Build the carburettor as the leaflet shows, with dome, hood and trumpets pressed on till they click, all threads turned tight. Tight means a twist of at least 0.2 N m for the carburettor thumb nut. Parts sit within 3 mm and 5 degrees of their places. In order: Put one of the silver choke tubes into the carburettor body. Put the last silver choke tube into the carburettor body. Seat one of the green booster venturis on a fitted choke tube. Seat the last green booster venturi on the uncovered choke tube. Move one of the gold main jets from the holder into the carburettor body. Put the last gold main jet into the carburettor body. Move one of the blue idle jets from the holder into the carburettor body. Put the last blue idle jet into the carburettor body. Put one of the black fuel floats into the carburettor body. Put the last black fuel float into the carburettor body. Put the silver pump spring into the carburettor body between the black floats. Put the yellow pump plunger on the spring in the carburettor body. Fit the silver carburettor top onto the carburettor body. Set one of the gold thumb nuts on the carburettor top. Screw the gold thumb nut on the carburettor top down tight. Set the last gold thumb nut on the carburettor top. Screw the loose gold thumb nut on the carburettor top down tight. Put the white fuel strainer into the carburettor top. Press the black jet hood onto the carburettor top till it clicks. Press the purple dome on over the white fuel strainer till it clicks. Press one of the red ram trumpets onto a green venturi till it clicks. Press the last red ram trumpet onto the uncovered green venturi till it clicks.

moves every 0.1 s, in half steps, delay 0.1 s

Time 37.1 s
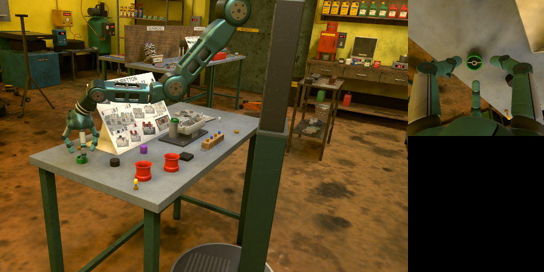C521 R395627525500600500600500491063t500460653i534520653m466520653e475565543

R490524503499502502500t500505500i495497500m505497500
R493528502t500505500
R498526499t500505500i495497500m505497500
R500516500t500505500i495497500m505497500
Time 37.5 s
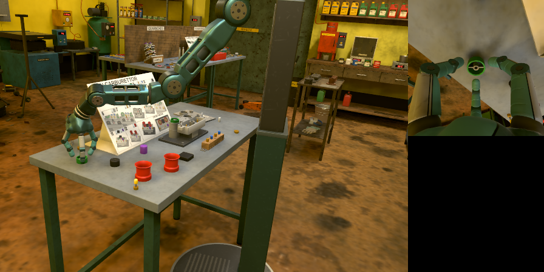C521 R394632525500600500599500490053t500465653i530517653m470517653e474564543

Rt500505500i495497500m505497500
Rt500505500i495497500m505497500
Rt500505500i495497500m505497500
Rt500505500i495497500m505497500
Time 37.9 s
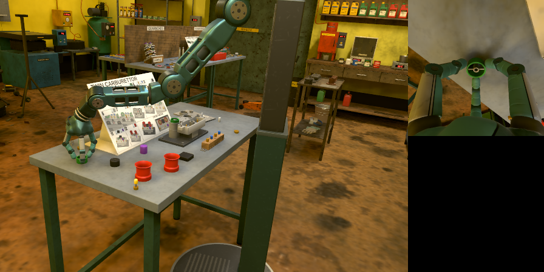C521 R394633525500600500599500490040t500472653i524514653m476514653e473563543

Rt500505500i499499500m501500500
R502498501t500504498i494497497m506497497
R501482503500502500500t500507497i489494495m511494495
R501462504500504500500t500511495i484491493m516491493
R498434510500514500500i485492493
